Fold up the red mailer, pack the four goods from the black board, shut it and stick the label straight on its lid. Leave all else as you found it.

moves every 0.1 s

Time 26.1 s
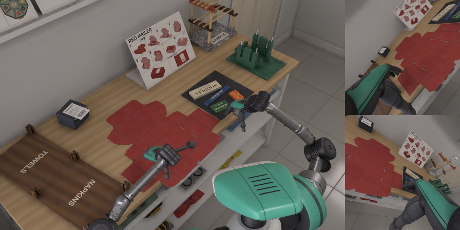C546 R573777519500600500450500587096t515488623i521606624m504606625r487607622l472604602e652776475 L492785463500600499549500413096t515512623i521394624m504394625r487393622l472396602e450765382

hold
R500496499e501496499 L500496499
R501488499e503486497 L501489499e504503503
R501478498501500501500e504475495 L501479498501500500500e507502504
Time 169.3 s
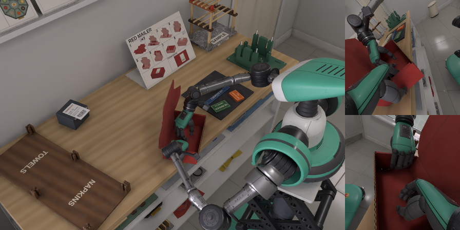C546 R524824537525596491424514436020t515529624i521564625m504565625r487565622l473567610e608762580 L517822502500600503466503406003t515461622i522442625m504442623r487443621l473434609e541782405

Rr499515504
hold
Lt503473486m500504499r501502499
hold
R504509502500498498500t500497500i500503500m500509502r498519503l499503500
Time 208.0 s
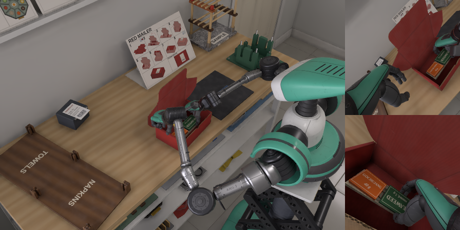C546 R528821561500600500420500560054t515510624i524579625m506579625r490542556l478541551e621760589 L497779508500600500554500416028t515475624i524431625m507432625r490460566l479461560e530768414

Rt500499500i500502500m500502500
Rt500499500i500503500m500503500
Rt500498500i500503500m500503500
Rt500492500i500509500m500509500r500500503l500500502
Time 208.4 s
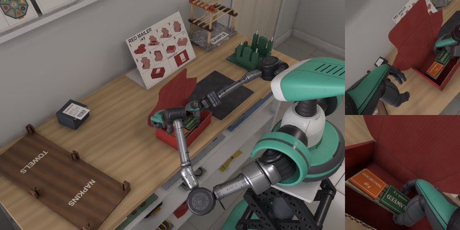C546 R528822561500600500420500560060t515508624i524583625m506582625r490542556l478541551e621761590 L497779508500600500554500416028t515475624i524432625m507432625r490460566l479461560e530769414

Rt500494500m500509500r500499504l500499503
Rt500496500r500498507l501498506
hold
R502489498t500507500i500493500m500493500r500499506l501499505
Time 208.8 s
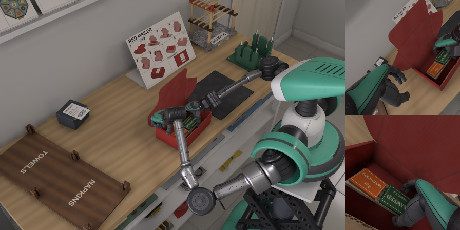C546 R528822561500600500420500560072t515503624i524590625m506590625r490540563l479539557e621761590 L497779508500600500554500416028t515475624i524431625m507432625r490460566l479461560e530768414

R506469495t500513500i500487500m500488500
R512455494m500488500e507481509
R518454497t500502500i500499500m500499500e510479510
R525463507t501507500i500497500m500497500r500500499l500500499e520483513
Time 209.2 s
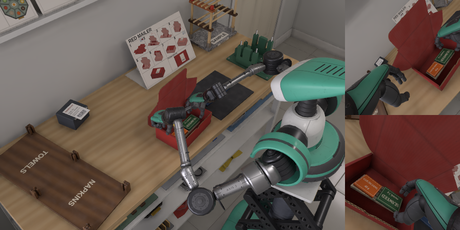C546 R533805560499600500420499560052t515513624i524579625m506580625r490540566l479539559e624754593 L497779508500600500554500416028t515475624i524431625m507432625r490460566l479461560e529769414

R531478522500501499500t500502500i500498500m500497500r501500500l500500501e534488516
R535491534t500504500m500496500e543493516
R534496540500502500500t500504500i500497500m500497500l501500500e548494514
R531499543500503500500t501511498i499494499m500495499r500500497l501500498e546495510
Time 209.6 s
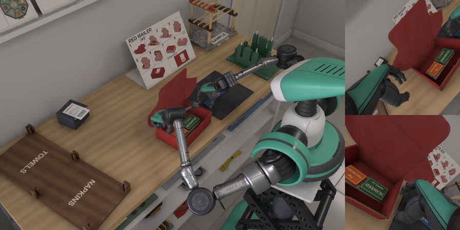C546 R547801574499600500422499562043t515518624i524575625m506576625r491540566l479539560e641751599 L497779508500600500554500416028t515475624i524432625m507432625r490460566l479461560e529769414

R527500545500503499500t500501500i500501500m499500500r499500500l501500500e544495507
R525503546500503499500t500497500i500502500m500501500l500500501e541495504
R524503547
R523503548500502500500r500500501
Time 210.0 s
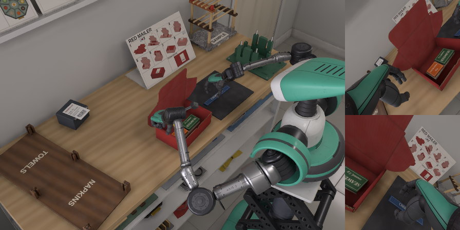C546 R558802593500600500424500565043t515518624i524576625m506576625r490540566l479539560e658749600 L497779508500600501554500416028t515475624i524431625m507432625r490460566l479461560e529769414

R523503548500503500500
R520502543500503500500
R516502533500503500500
R510501521
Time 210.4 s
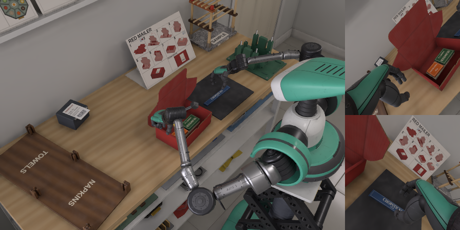C546 R565803609500600500427500568044t515517624i524576625m506576625r490540566l479539560e669748599 L497779508500600500554500416028t515475624i524431625m507432625r490460566l479461560e529769414

R504500508500501500500
hold
hold
R500500500
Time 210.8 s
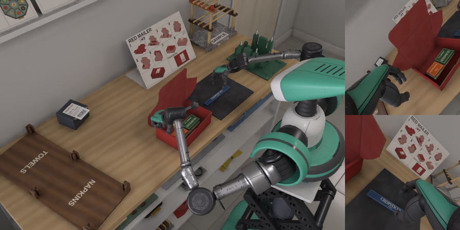C546 R566803610500600500427500568044t515517624i524576625m506576625r490540566l479539560e670747599 L497779508500600500554500416028t515475624i524431625m507432625r490460566l479461560e529769414

R500503501
R500520503
R499538505
R499543504
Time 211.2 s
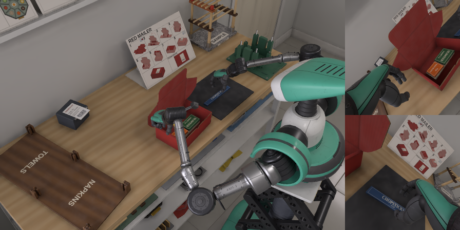C546 R566813612500600500427500568044t515517624i524576625m506576625r490540566l479539560e669750599 L497779508500600500554500416028t515475624i524432625m507432625r490460566l479461560e529769414

R500537503e494507500
R500527501
R500518500
R501510499
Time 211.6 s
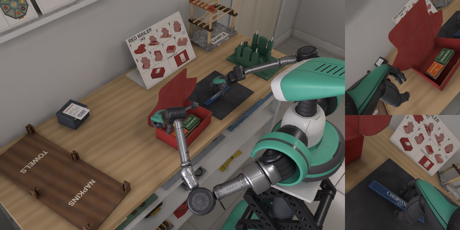C546 R565823612500600500427500568044t515517624i524576625m506576625r490540566l479539560e667752599 L497779508500600500554500416028t515475624i524431625m507432625r490460566l479461560e530768414

hold
R501503500t500503500i500498500m500498500
Rt500505500i500495500m500495500
hold
